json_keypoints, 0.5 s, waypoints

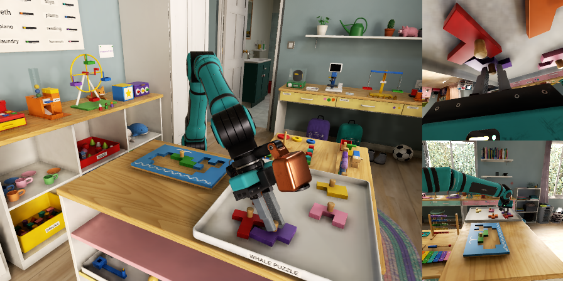R -505 829 34, -53 26 -80, -44 -90 0, 19. Base. Camera -542 1312 400, 33 -87 -37, -93 -37 2
{"arm": {"points": [-440.5, 797.4, 130.8, -496.2, 846.3, 34.4, -513.2, 811.1, 34.3]}, "base": [0.0, 0.0, 0.000]}

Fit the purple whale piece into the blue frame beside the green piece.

{"arm": {"points": [-439.7, 797.0, 152.2, -499.0, 837.6, 55.6, -508.0, 819.5, 55.6]}, "base": [0.5, 0.0, 0.000]}
